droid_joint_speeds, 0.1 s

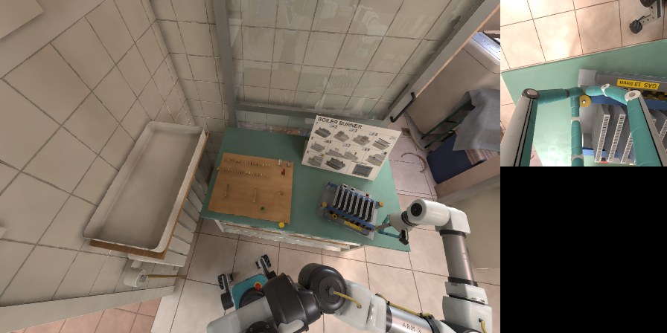R joints 106 138 -92 103 -96 95 126, 108 -666 63, 0 0 -100, 95 31 0, 9, tips 0 -7 197, 7 6 198, -9 -12 194. Torso joints 245. Base. Camera 152 -34 993, 47 -18 -86, -36 -93 -1

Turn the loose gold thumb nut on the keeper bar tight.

[0.00, 0.00, 0.00, 0.00, 0.00, 0.00, 0.00, 0.93, 0.000, 0.000, 0.000, 0.000, 0.000, 0.000, 0.000, 0.000, 0.000, 0.000, 0.000, 0.000, 0.00]
